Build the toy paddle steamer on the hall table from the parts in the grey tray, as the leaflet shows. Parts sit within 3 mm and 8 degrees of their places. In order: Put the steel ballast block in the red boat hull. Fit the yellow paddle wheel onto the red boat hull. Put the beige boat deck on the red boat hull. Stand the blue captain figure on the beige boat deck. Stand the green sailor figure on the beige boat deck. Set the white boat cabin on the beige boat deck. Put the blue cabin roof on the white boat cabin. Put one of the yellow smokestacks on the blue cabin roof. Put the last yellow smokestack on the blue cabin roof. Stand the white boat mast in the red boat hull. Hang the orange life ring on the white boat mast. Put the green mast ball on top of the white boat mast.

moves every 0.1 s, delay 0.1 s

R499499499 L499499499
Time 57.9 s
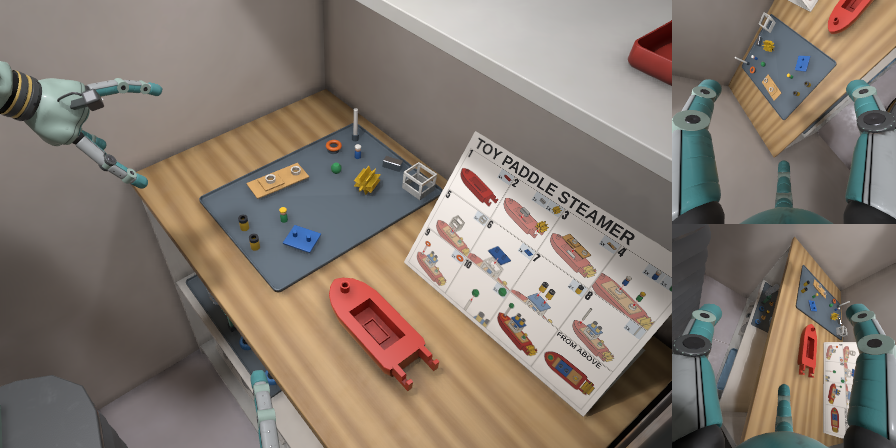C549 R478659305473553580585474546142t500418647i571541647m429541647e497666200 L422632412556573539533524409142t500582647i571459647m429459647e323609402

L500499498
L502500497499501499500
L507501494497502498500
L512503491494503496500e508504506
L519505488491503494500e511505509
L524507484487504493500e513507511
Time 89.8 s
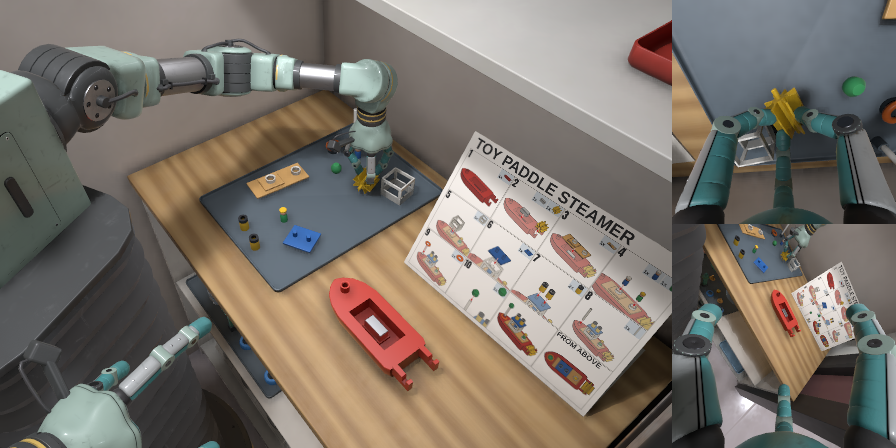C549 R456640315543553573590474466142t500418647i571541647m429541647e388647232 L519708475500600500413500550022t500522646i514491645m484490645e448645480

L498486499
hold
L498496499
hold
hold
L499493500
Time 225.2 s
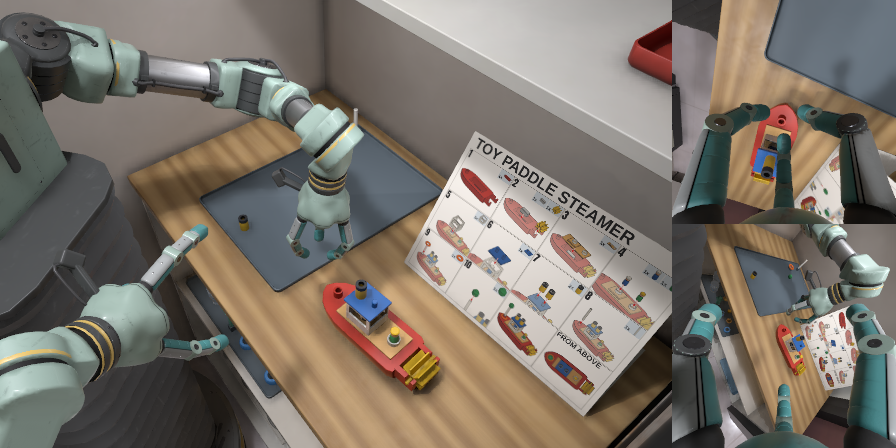C549 R452640347528553580595474483142t500418647i571541647m429541647e401647252 L488689408486599497506504600037t500526647i523486647m477487647e459646470

L455515546497517510500
L455515546497517510500
L455515546497517510500
L455515546497517509500
L455515545496517509500e462502532
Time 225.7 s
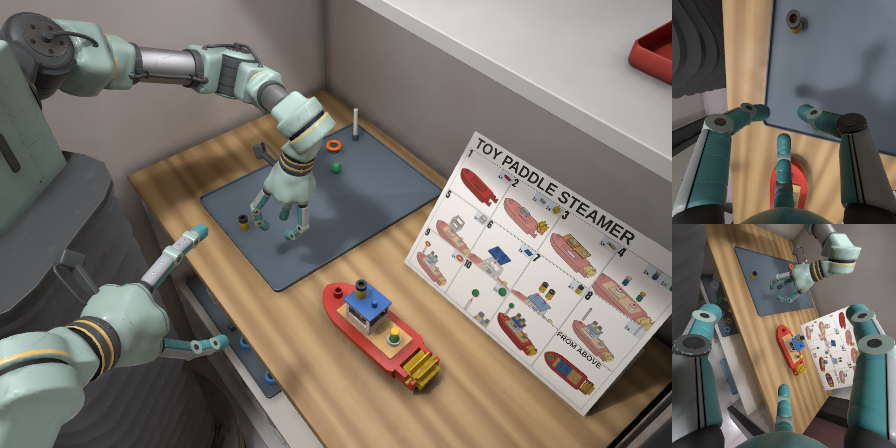C549 R452640347528553580595474483142t500418647i571541647m429541647e401647252 L469696428471596498531512595037t500526647i523486647m477487647e444648488

L457515542497516509500e464502528
L462515536498514508500
L471513527499510506500
L481512516499506503500
L489509507
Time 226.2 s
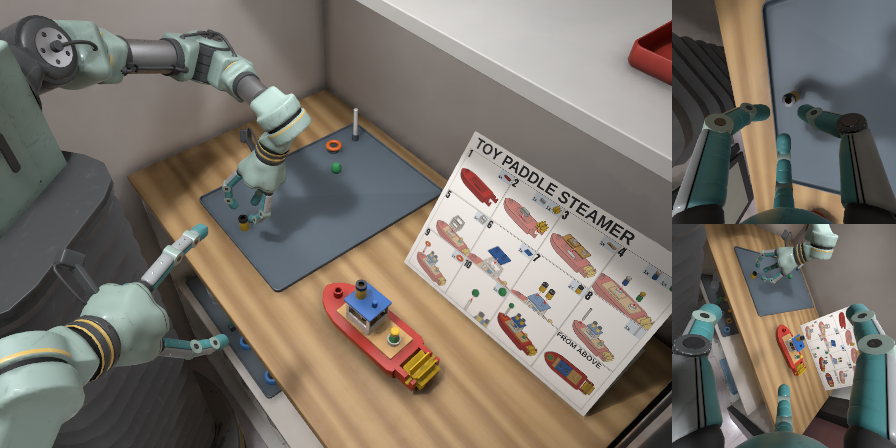C549 R451640347528553580595474483142t500418647i571541647m429541647e401647252 L454702444460592501547519586037t500526647i523486647m477487647e432648498

L494506502500501501500
L497503500
hold
hold
hold
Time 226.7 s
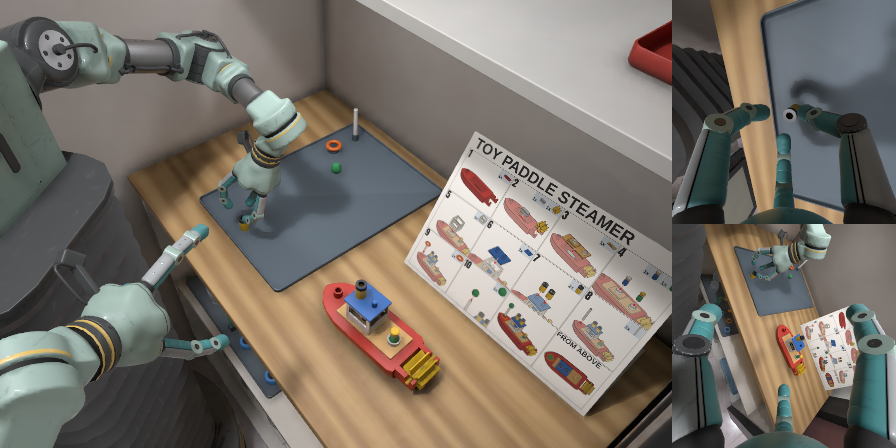C549 R452640347528553580595474483142t500418647i571541647m429541647e401647252 L451705446459591501549521585037t500526647i523486647m477487647e430649499

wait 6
L499499498
hold
hold
hold
L497503500
L494507500
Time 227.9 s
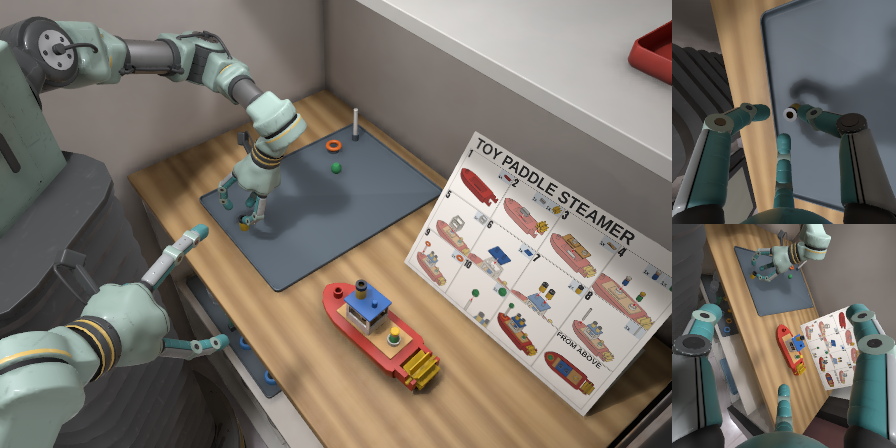C549 R452640347528553580595474483142t500418647i571541647m429541647e401647252 L451705445459591502548521585037t500526647i523486647m477487647e430649498

L492513499
L491515499
L492514499
L494509500t500495500i496502500m504502500
L497505500t500494500i496503500
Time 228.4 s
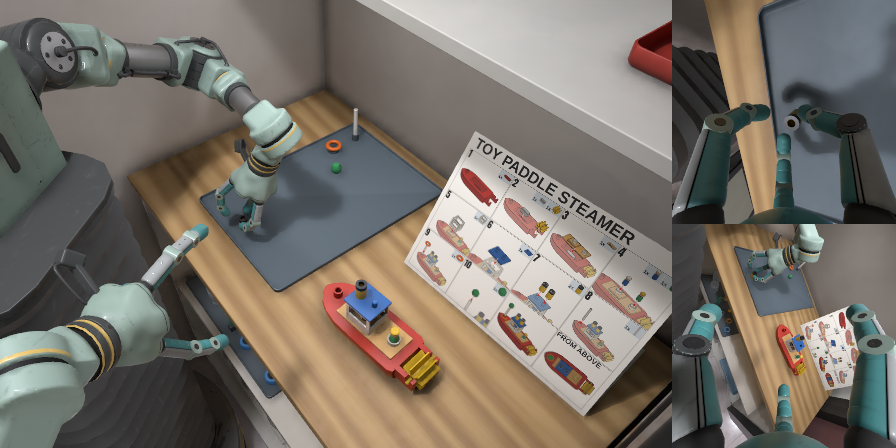C549 R452640347528553580595474483142t500418647i571541647m429541647e401647252 L449711445459591502549521585037t500526647i523486647m477487647e427652498

L500502500t500494500i496503500m504502500
Lt500496500i495503500m504503500
L501500499t500497499i497502499m503502499
Lt500494498i493504497m507504497
L500499500t500498499i498501499m502501499
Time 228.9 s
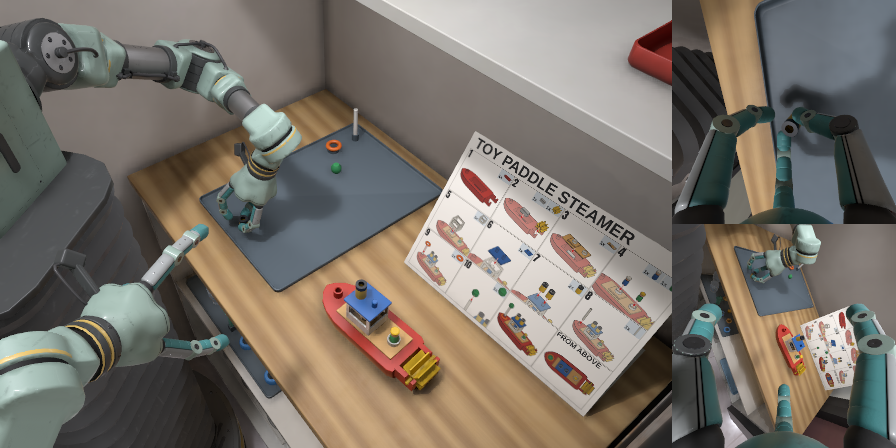C549 R452640347528553580595474483142t500418647i571541647m429541647e401647252 L449712445459591501548521585023t500519647i517490646m482490646e427654497

Lt500496498i495503498m505503498
Lt500495498i496502498m505504498
hold
Lm503505498
Li499501500
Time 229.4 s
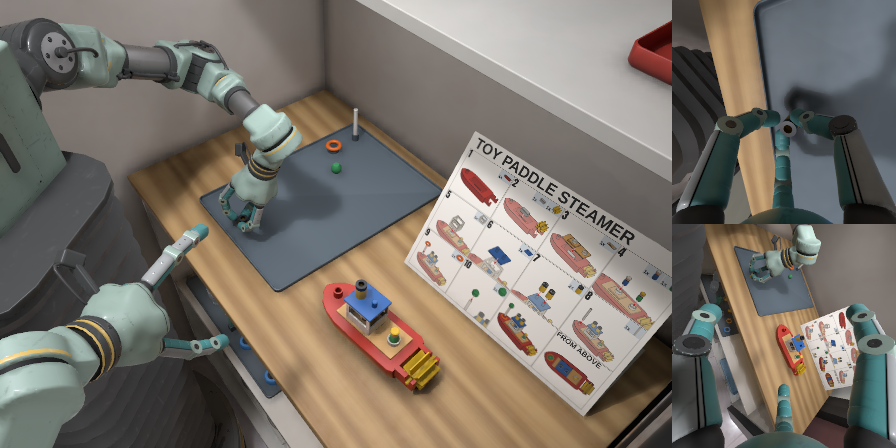C549 R452640347528553580595474483142t500418647i571541647m429541647e401647252 L449712445459591501548521585016t500517646i511494644m486489645e427653497

L499497499m502506498
L499495499
L499490499e502498500
L499485500
L499484500
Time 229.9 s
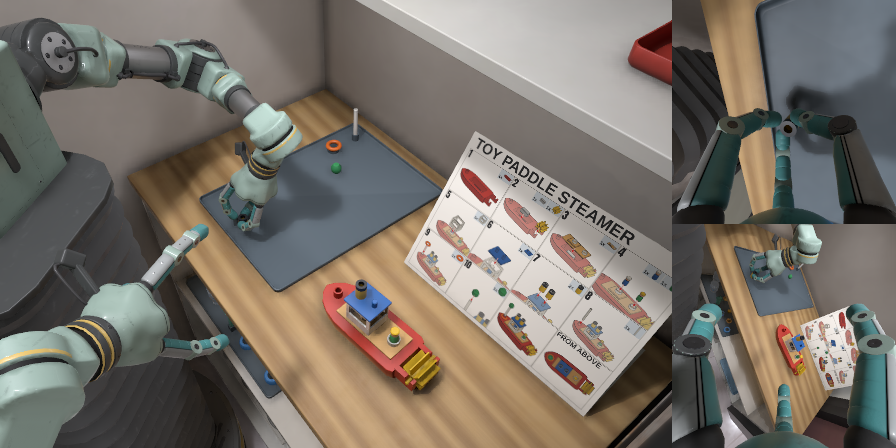C549 R452640347528553580595474483142t500418647i571541647m429541647e401647252 L449711445459591502549521585015t500517646i510494643m485490645e427653498

hold
hold
hold
hold
L499494500
L499488500
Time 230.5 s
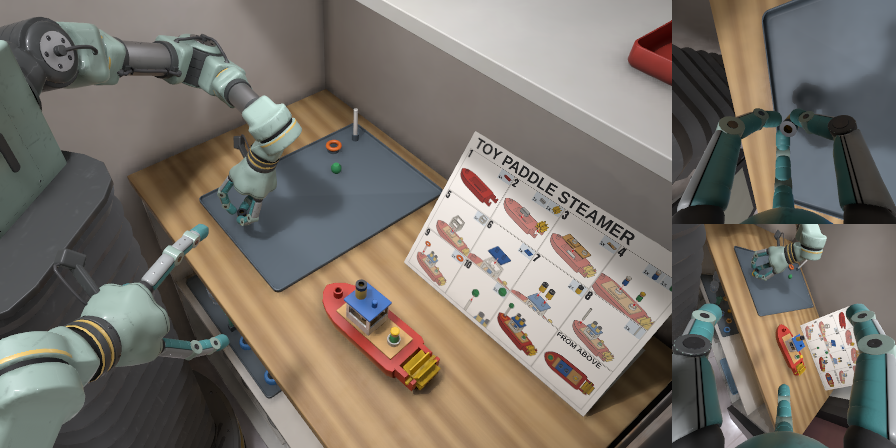C549 R452640347528553580595474483142t500418647i571541647m429541647e401647252 L449707445459591502549521585015t500517646i510494643m485490645e428651498

L500481498500498500500
L503477496500496500500m502507498
L509478490500490500500
L515482485500485499500
L519487480500480500500
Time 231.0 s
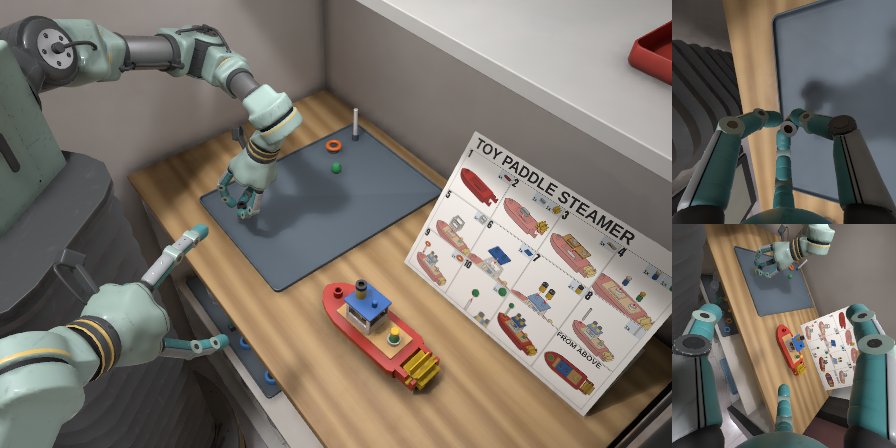C549 R452640347528553580595474483142t500418647i571541647m429541647e401647252 L450701444459591500545520587015t500517646i510494643m484491646e431646499

L521488478500478500500
L522489478500477500500e514504488
L522490478501477499500e513505488
L522490478500477499500e513505488
L522490478500477499500e513503488
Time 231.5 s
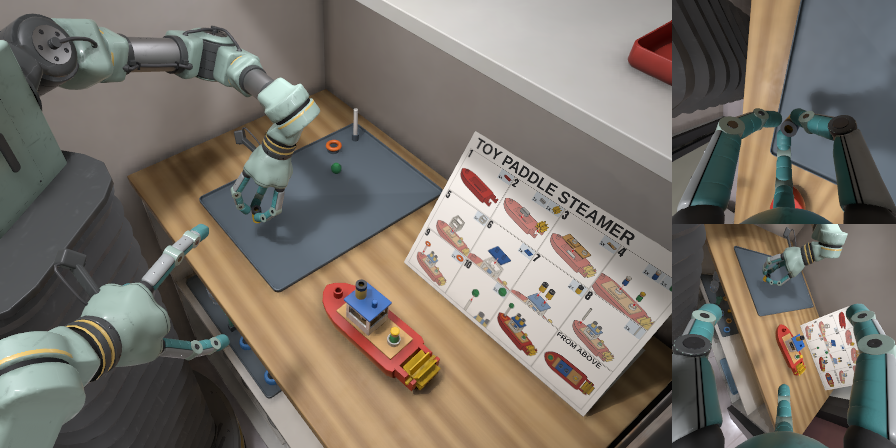C549 R452640347528553580595474483142t500418647i571541647m429541647e401647252 L460696434461591487515520597015t500517646i510494643m484491646e437646496

L522490478500476500500e513503488
L521490477500476500500
L522490477500476500500
L521490477500477499500
L522489478501477499500
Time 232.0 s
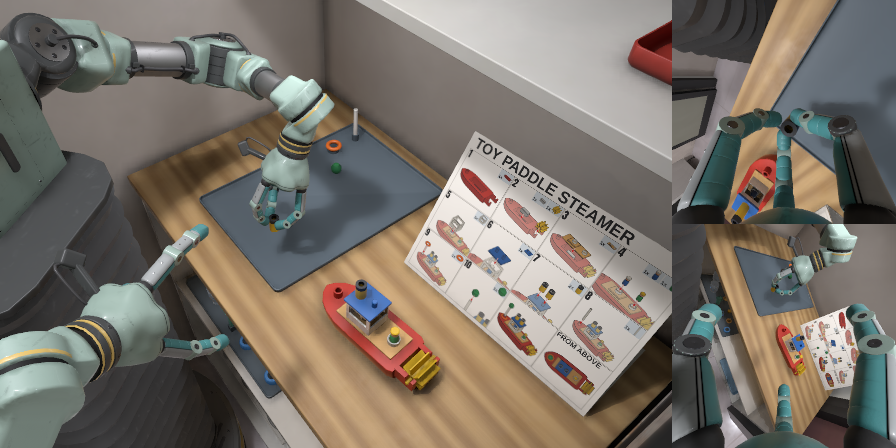C549 R452640347528553580595474483142t500418647i571541647m429541647e401647252 L470692424468591475480519596015t500517646i510494643m484491646e442647491

L521489478501477499500
L521489477500477499500
L522490477500477499500e512504485
L522490477500477500500e512505484
L522490477500477500500e513504483
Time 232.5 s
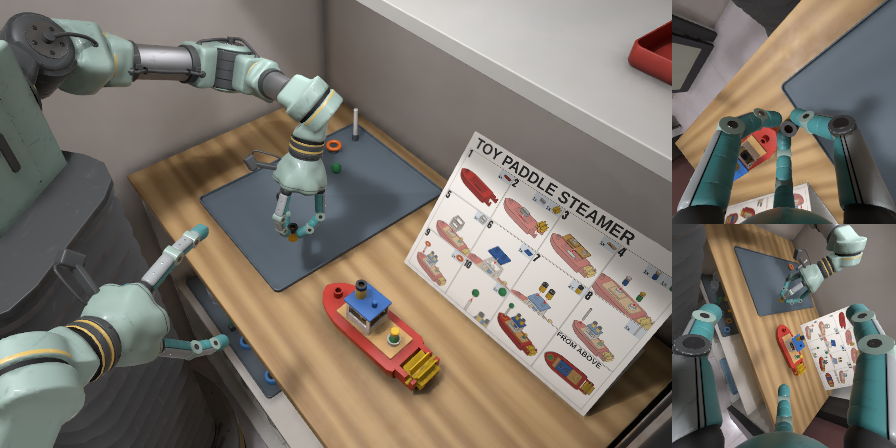C549 R452640347528553580595474483142t500418647i571541647m429541647e401647252 L480688414479592467449519584015t500517646i510494643m484491646e447647486

L521489478500477500500e513502484
L521490478500477499500
L521489477500477499500
L521490477501476499500
L521490477501476499500
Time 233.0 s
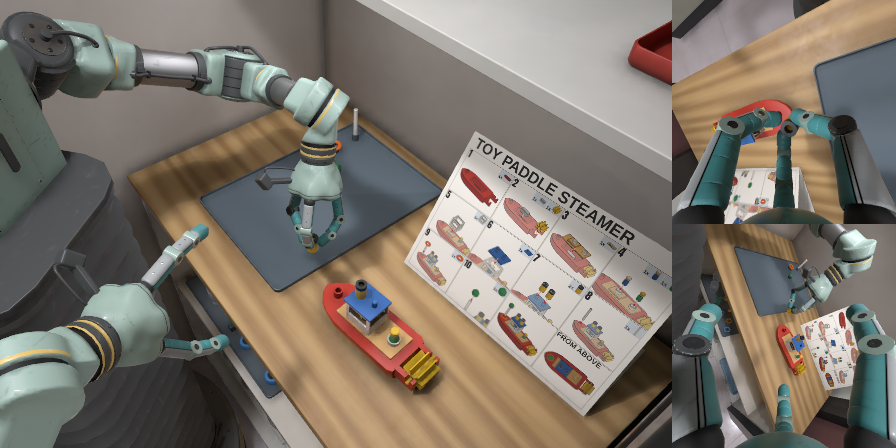C549 R452640347528553580595474483142t500418647i571541647m429541647e401647252 L490684404492592462423518561015t500517646i510494643m484491646e452648480

L522490477500476499500
L521490477500477499500
L522489477500477500500
L521489476500477500500e517499474
L521489477500477500500e516499473
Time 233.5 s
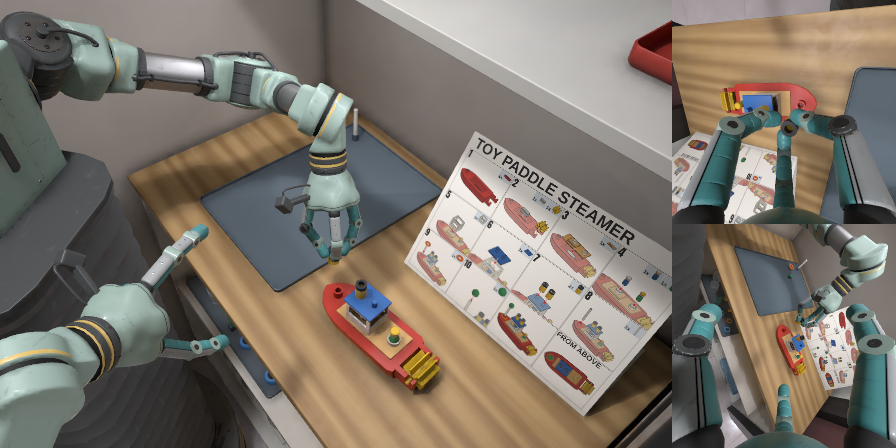C549 R452640347528553580595474483142t500418647i571541647m429541647e401647252 L501680393507592462405518527015t500517646i510494643m484491646e460646469

L521490477500477499500
L521489477501477499500
L521489477501477499500
L521490477501477499500
L519497480500480499500
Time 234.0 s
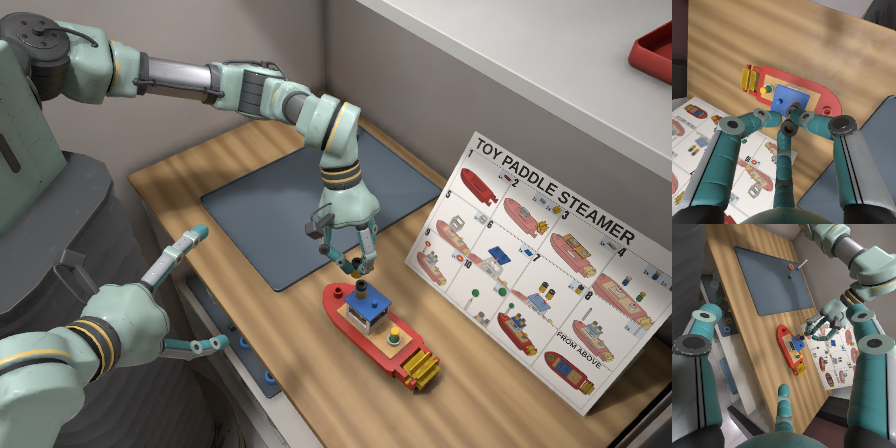C549 R452640347528553580595474483142t500418647i571541647m429541647e401647252 L510676384518593467402518497015t500517646i510494643m484491646e465644460

L515505483500483499500
L509517490
L503525495500495500500
L500524500500498500500
L499515501
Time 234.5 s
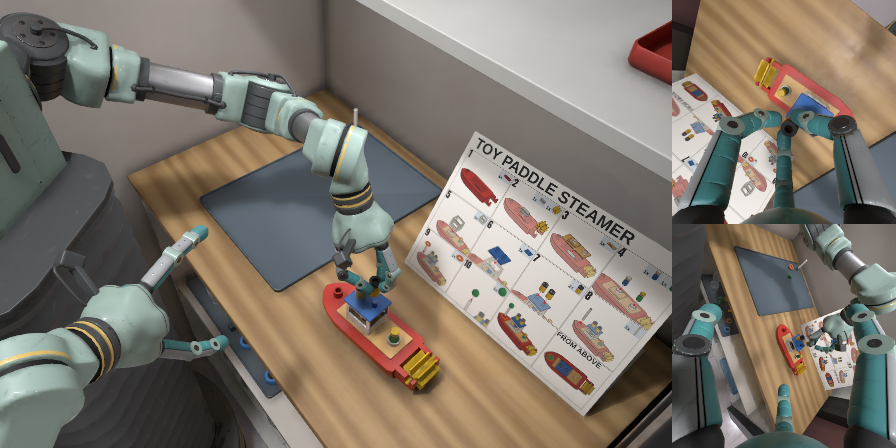C549 R452640346528553580595474483142t500418647i571541647m429541647e401647252 L517682377525593473405519475015t500517646i510494643m484491646e467647451

L499506501
L498502500
L498500500
hold
hold
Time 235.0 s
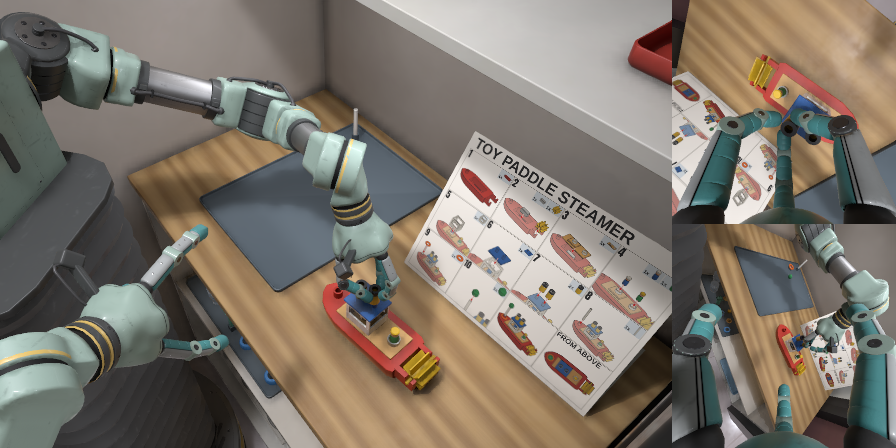C549 R451640347528553580595474483142t500418647i571541647m429541647e401647252 L517685377526593473405519474015t500517646i510494643m484491646e466648451

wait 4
L499498501
hold
hold
L499500502500500499500
L500502502501500498500
L500505502
L500506501501500498500
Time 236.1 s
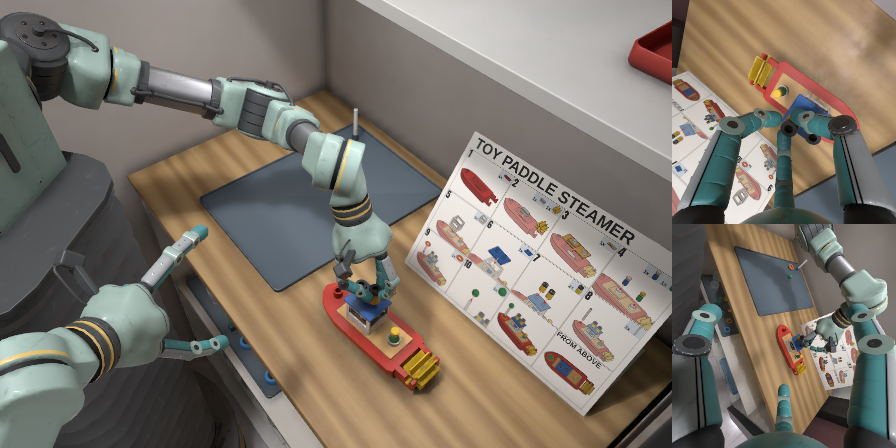C549 R452640347528553580595474483142t500418647i571541647m429541647e401647252 L517686377527593473405520475015t500517646i510494643m484491646e466649452

L499507500
L498507500e496509496
L498506500
L499504500
hold
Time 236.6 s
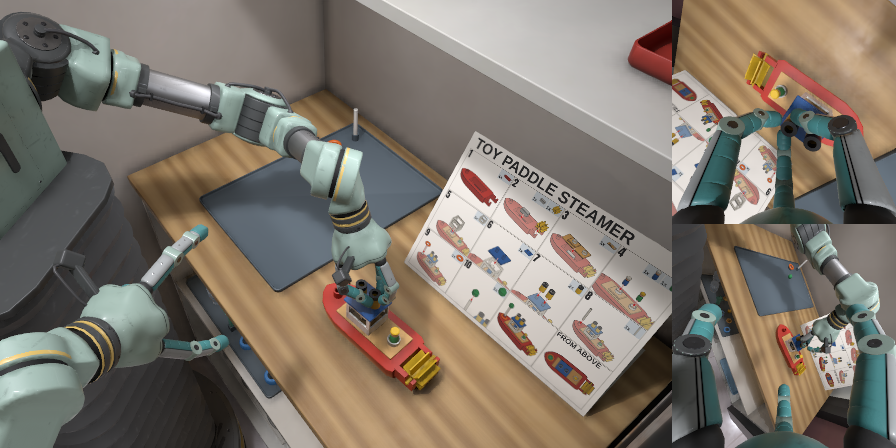C549 R452640347528553580595474483142t500418647i571541647m429541647e401647252 L517689377528592474406521475015t500517646i510494643m484491646e465651451

L499500500
hold
hold
L499498501
hold
hold
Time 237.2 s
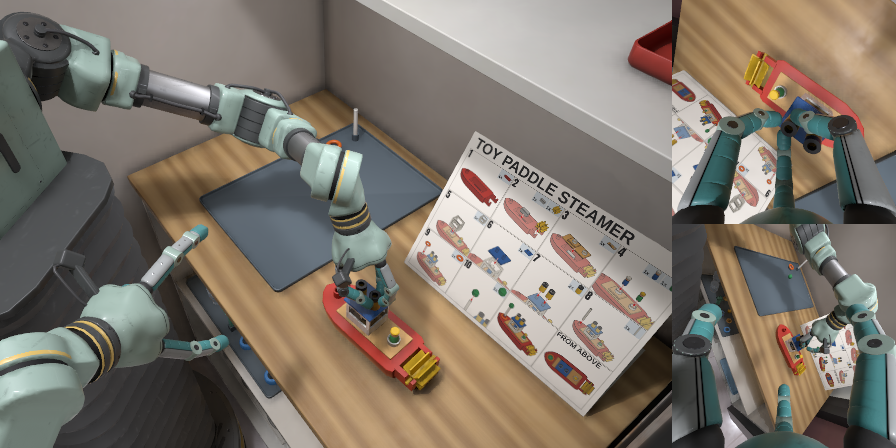C549 R452640347528553580595474483142t500418647i571541647m429541647e401647252 L517690377528592474406521475015t500517646i510494643m484491646e464652451

L499499501t500491496i494503497m509508495
Li493504496
L499499500t500497499i498501499m503503499
L500498499t500502500i503498501m498500500
L501498498t500503500i505497501m497499500
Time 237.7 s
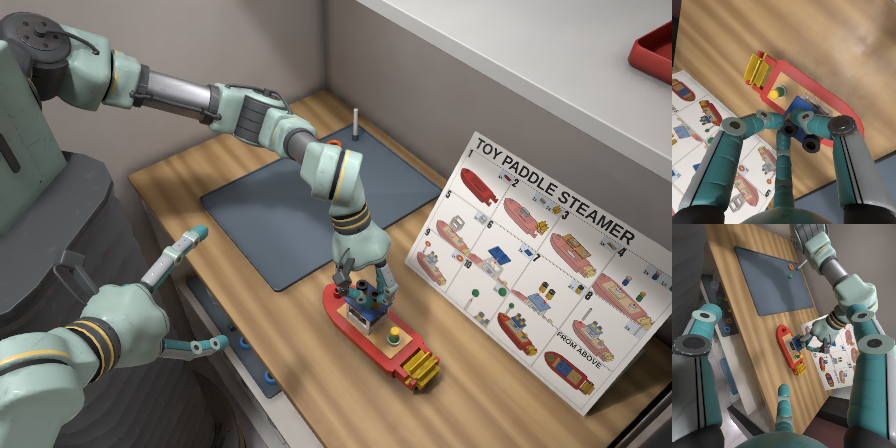C549 R452640347528553580595474483142t500418647i571541647m429541647e401647252 L517690377528592474406521475013t500517646i508496642m485490646e464652451

L501497498t500504500i506497501m496499500
L500495499t500504500i506497501m496498500
L500490500t500505500i507496502m496498500
L499480502i507496502
L499471506t500496501i501499503m503501501
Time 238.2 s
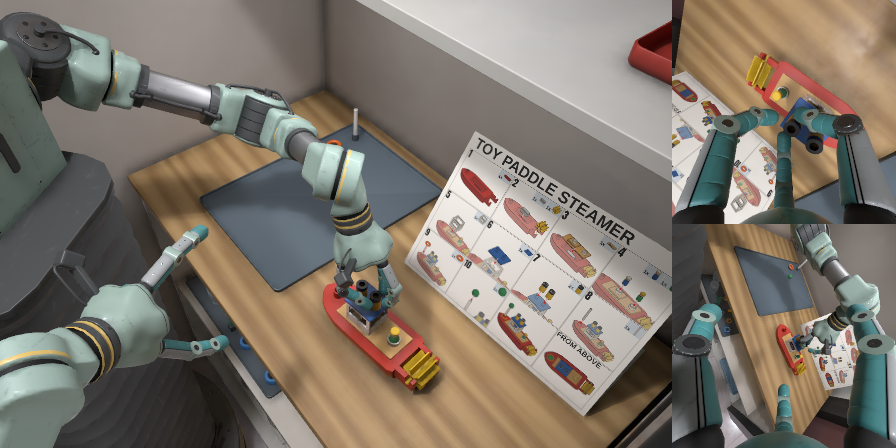C549 R452640346528553580595474483142t500418647i571541647m429541647e401647252 L518689377528592474406521475026t500522646i515492644m480488646e465651450

L498473519500498501500t500496501m503502501
L497481534501495503500i498501501
L496492551501492504500i499500500m501501500
L496498560502491505500t500494498i494503497m506504497
L496503566502490505500t500498500i499500500m503501500e483494542
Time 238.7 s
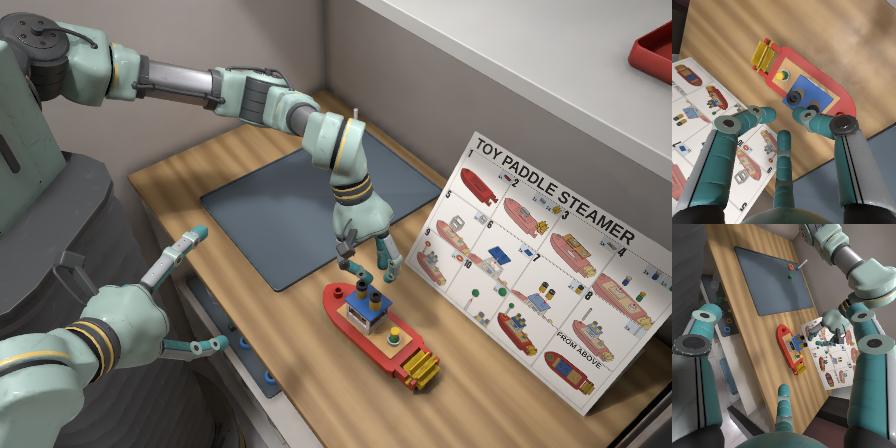C549 R452640346528553580595474483142t500418647i571541647m429541647e401647252 L518680386527593476407520470024t500520647i517491647m482490647e466645458

L496504566502490505500t500495498i495503498m505503498e481494540
L495504566502489505500t500493497i491505496m509505496e480493539
L495503565502490505500t500501500i501499501m499500501e480491537
L495503566502490505500e479490535
L496504566502490505500
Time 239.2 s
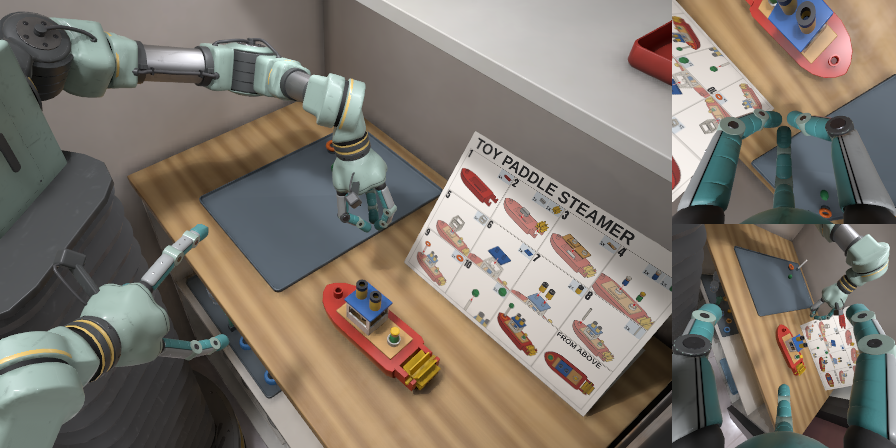C549 R452640347528553580595474483142t500418647i571541647m429541647e401647252 L516682415523596482411514457007t500513644i509495643m490494644e457641477

L496503566502490505500
L496504565502489505500
L496504565502490505500
L496504566502490505500
L496503566502490505500
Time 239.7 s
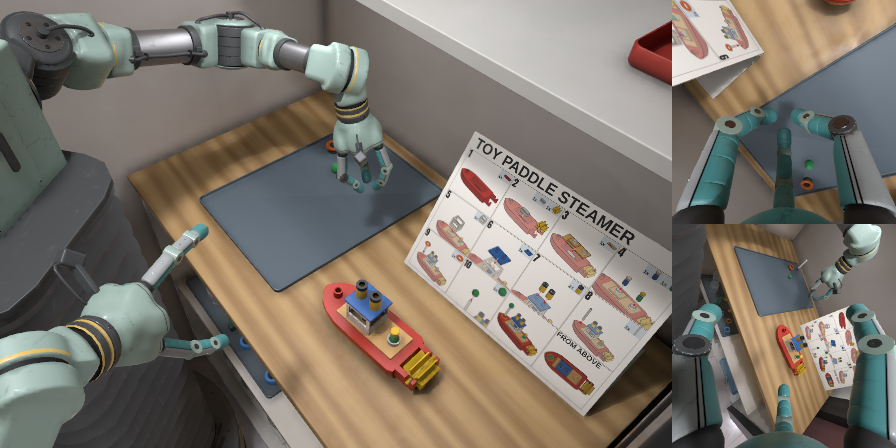C549 R452640347528553580595474483142t500418647i571541647m429541647e401647252 L515684444518598488418509444019t500517646i515491646m485492647e448636492

L496503566502489505500
L496503565502489505500
L495504565502490505500
L495504565502490505500
L495503565503490505500
